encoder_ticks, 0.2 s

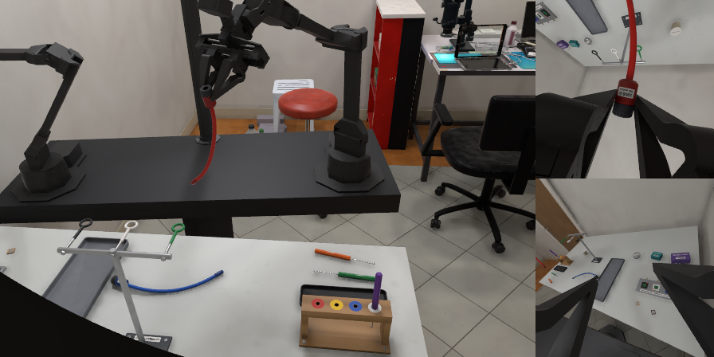R joints -82 -37 123 65 108 92, 249 -551 370, 81 40 -42, 40 -91 -10, 66. L joints 43 3 61 -7 65 7, 441 139 463, 64 -46 -62, 59 81 0, 21. Camera 1178 268 748, -84 -3 -54, -1 100 -5
1117,1623,3453,2791,3277,3095,66,2542,2084,2738,1974,2783,2129,21

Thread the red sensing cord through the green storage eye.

1117,1623,3453,2791,3277,3095,66,2554,2105,2692,1942,2765,2065,17
